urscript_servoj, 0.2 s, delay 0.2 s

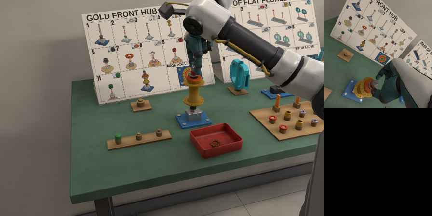R joints 14 27 107 -2 -98 49, 457 -433 162, -1 -1 -100, 63 -78 0, 14, tips 14 27 124, 15 66 125, 7 46 64, -10 43 57, -22 41 52. Torso joints 457. Base. Camera 164 245 458, 44 -75 -50, -87 -49 -4
servoj([0.2489, 0.4662, 1.8705, -0.0372, -1.7030, 0.8558])
rq_move(218)
set_thumb([0.014, 0.027, 0.124])
set_index([0.015, 0.066, 0.125])
set_middle([0.007, 0.046, 0.064])
set_ring([-0.010, 0.043, 0.057])
set_little([-0.022, 0.041, 0.052])
set_torso([0.457])
set_base([0.000, 0.000, 0.0000])

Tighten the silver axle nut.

servoj([0.0183, 0.9428, 1.9569, 0.7516, -1.2036, 0.3705])
rq_move(213)
set_thumb([0.015, 0.026, 0.124])
set_index([0.015, 0.068, 0.125])
set_middle([0.006, 0.045, 0.072])
set_ring([-0.010, 0.040, 0.065])
set_little([-0.022, 0.040, 0.058])
set_base([0.000, 0.000, -0.0001])
